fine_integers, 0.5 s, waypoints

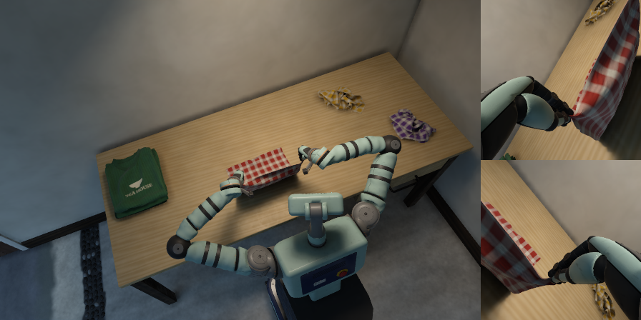R 463 -134 1047, 11 1 -99, 99 9 11, 0, tips 11 39 105, 18 40 105, 3 42 107. L 463 164 1047, 8 -4 -100, -88 46 -9, 0, tips 11 -38 103, 19 -42 105, 4 -37 105. Base. Camera -209 297 2394, 50 -11 -86, -36 -93 -9
46255,-13401,104680,20691,22620,1213,0,1055,3886,10457,1842,3982,10475,266,4204,10663,46301,16445,104702,-15978,26481,-1203,0,1111,-3825,10343,1870,-4203,10550,367,-3709,10470,0,0,0

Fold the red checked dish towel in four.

46281,-13411,104681,20689,22623,1203,0,1675,7062,8754,1463,1978,9346,485,2791,9913,46368,16424,104744,-15976,26478,-1196,0,1703,-6474,8843,1471,-1945,9294,427,-2830,9872,11,-1,0
